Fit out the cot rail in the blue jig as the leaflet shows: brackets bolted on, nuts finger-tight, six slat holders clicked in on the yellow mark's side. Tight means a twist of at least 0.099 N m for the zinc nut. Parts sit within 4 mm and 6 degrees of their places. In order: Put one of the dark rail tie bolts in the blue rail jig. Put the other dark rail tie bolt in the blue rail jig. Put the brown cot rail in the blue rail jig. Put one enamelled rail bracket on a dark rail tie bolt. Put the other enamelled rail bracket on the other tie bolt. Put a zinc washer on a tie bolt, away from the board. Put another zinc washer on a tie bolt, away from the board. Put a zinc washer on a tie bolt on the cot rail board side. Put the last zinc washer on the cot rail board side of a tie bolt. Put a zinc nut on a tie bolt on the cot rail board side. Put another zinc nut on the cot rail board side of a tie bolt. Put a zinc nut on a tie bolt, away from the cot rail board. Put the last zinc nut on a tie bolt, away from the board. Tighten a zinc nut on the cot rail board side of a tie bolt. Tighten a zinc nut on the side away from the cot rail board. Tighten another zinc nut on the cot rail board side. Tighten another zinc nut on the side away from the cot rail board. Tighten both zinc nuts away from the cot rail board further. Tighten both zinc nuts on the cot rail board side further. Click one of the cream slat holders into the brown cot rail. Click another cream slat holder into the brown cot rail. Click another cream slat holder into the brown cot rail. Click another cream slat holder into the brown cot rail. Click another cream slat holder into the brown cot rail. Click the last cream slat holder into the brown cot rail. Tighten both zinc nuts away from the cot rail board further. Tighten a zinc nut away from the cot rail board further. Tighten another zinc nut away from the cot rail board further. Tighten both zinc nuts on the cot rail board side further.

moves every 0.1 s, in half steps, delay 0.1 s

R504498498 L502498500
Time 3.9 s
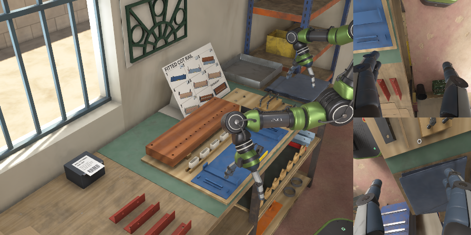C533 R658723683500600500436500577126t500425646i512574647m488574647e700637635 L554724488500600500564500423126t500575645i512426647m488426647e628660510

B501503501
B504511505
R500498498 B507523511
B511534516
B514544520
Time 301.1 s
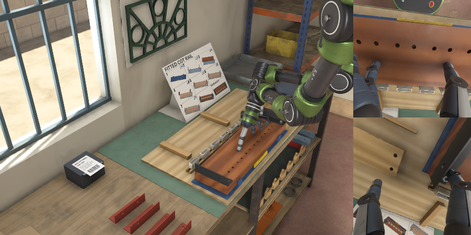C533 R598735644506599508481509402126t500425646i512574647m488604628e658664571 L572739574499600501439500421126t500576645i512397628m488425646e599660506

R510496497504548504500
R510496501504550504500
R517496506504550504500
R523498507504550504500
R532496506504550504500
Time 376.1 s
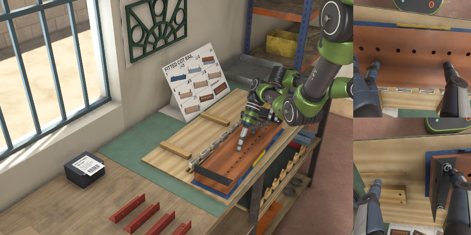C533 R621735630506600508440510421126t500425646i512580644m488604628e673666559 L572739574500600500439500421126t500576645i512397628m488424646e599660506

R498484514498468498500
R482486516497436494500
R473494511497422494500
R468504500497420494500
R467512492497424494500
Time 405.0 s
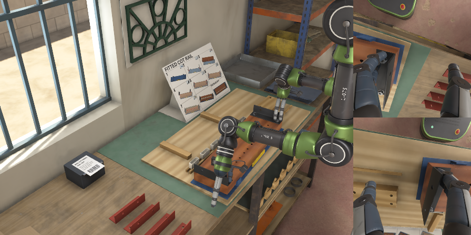C533 R621737629499600498458498409126t500415640i512556650m488563647e676666556 L536737498501600501458501409126t500586640i512440647m488425646e613666466

Ri500521494m500485501
Ri500524492m500489499
Ri500525491m500496499
Ri500525491m500498498
Ri500525491m500498498
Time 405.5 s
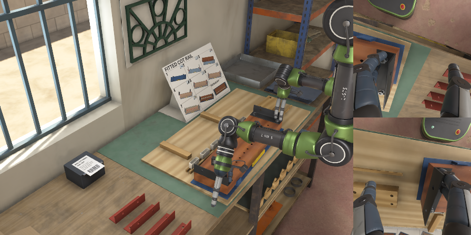C533 R621737629499600498458498409125t500415640i512560649m488552647e676666556 L536737498500600501458501409126t500586640i512440647m488425646e613666466

Ri500519492
Ri500503500m500501500
Ri500495504m500504502
R506502497502512500500i500491506m500504503 L494502501498510502500
R515502490502532500500i500491505m500502503 L483502506498530502500
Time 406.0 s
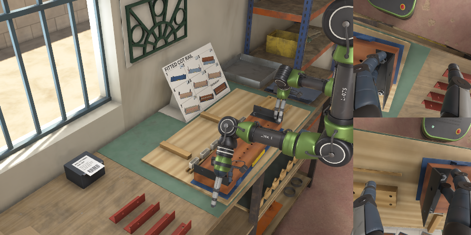C533 R620737628499600499458499409126t500415640i512582643m488551646e677666556 L536737498501600501457501410126t500586640i512439647m488425646e613666466

R524504483502550498500m500503503 L474502513498550502500
R529504477500560498500m500504502 L470502519498560502500
R527506473500564496500m500504500 L471502521500564502500
R527506471500564496500m500503499 L473502525500564504500
R524506468500564496500m500500497 L477500528500564504500
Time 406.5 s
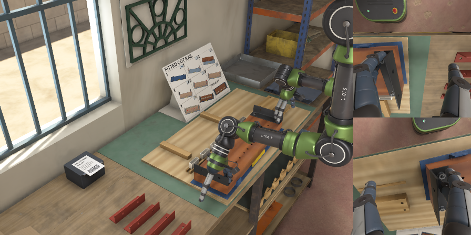C533 R625737625498600500428498431126t500415640i512575647m488555648e677666556 L531737502502600501427502431126t500586640i512439647m488425646e613666466

R522504466500564496500m500500497 L479500530500562504500
R518502470500556496500m500498497 L483500526500554504500
R512496479498538498500m500494498 L488496519500538504500
R507494489498522498500m500491500 L493494511500522504500
Ri500499500m500489502 L498496504i500506501
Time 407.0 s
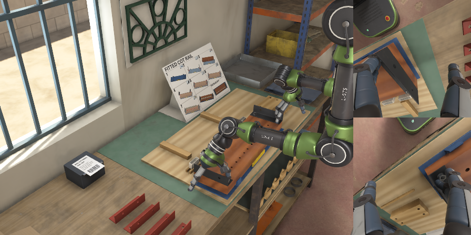C533 R629737619499600500407499464126t500415640i512575647m488555644e676666556 L527737507501600500407501464126t500586640i512443647m488425646e614666466

Rm500488505 Li500507500
Rm500490505 Li500509500
Ri500501500m500490505 Li500510500
Rm500490504 Li500510500
R504500500m500490502 L500496498500500500500i500511500
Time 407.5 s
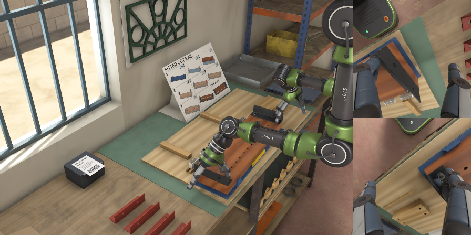C533 R628736619499600500406499466126t500415640i512575647m488553649e676666556 L527737507500600500406500466126t500586640i512445647m488425646e614666466

R502494502500494500500m500489499 L500490496500494500500i500511500
R501486506500486498500m500497498 L503482490500486500500i500511500
R496480518502466498500m500503496 L508476481500468500500i500511500
R489476527502448500500m500506495 L516474470500448500500
R482480532502432500500m500506495 L522480464500432500500
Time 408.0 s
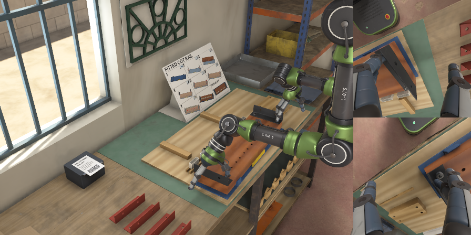C533 R628734621500600500411500455126t500415640i512575647m488555647e676666556 L528734506500600500411500455126t500586640i512448647m488425646e615666465

R476486532500424500500m500501496 L526486463500424500500
R473492529502426500500m500497501 L528492465500426498500
R471494523502432500500i500500499m500495503 L527496471498432498500
R480498514502454500500 L520498480498454498500
R491498507m500497502
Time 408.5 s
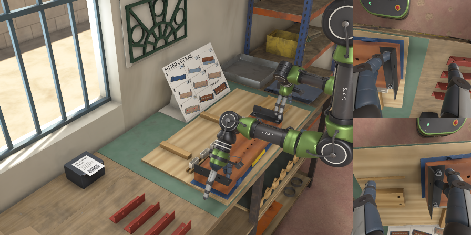C533 R622732627500600500445500417126t500415640i512574647m488555645e677666556 L533732500500600501444500417126t500586640i512451647m488425646e614666466

hold
hold
hold
Li500497500m500504500
L500500496500500500500i500492501m500506500
Li500492501m500506500
